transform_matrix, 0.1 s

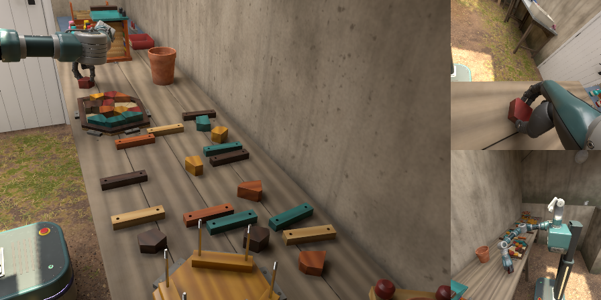R 418 234 40, 0 0 -100, -71 70 0, 38, tips 15 18 124, 24 71 126, 7 70 125, -10 40 61, -21 40 56. Base. Camera 204 -1328 625, 43 73 -52, 88 -48 5
matrix: -0.704 -0.710 0.004 0.418 -0.710 0.704 -0.001 0.234 -0.002 -0.003 -1.000 0.040; gripper: 0.038; thumb: 0.015 0.018 0.124; index: 0.024 0.071 0.126; middle: 0.007 0.070 0.125; ring: -0.010 0.040 0.061; little: -0.021 0.040 0.056
base: 0.000 0.000 0.000

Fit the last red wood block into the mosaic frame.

matrix: -0.704 -0.710 0.004 0.418 -0.710 0.704 -0.001 0.234 -0.002 -0.003 -1.000 0.041; gripper: 0.024; thumb: 0.016 0.029 0.123; index: 0.024 0.065 0.125; middle: 0.006 0.064 0.124; ring: -0.010 0.040 0.059; little: -0.021 0.040 0.054
